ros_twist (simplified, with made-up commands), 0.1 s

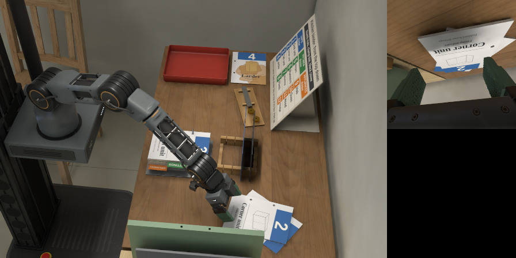R 688 -234 78, 52 -9 -85, 18 98 1, 94. Base. Camera 678 -1217 1464, -8 68 -73, 99 12 0

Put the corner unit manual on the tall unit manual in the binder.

twist: {linear: {x: 0.000, y: 0.000, z: 0.000}, angular: {x: 0.00, y: 0.00, z: 0.00}}
gripper: {position: 0.094}
cmd_vel: {linear: {x: 0.287, y: 0.000}, angular: {z: 0.00}}
